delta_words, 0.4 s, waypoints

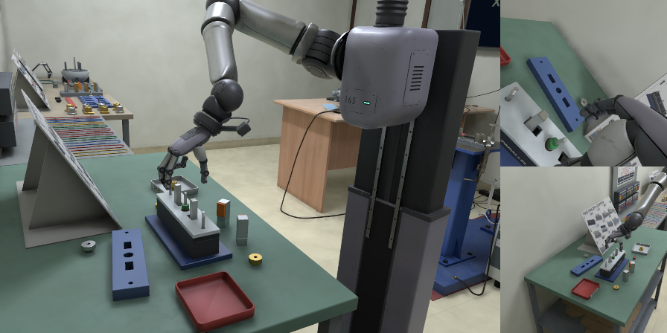R -120 300 803, 0 100 0, -87 0 -50, 69, tips 13 -2 104, 20 80 105, 5 79 106, -8 34 56. Base. Camera 436, 2 31 95, 100 -5 0

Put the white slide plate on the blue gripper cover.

R left 1 down 64 close 1t500500500i500500500m500500500r500500499
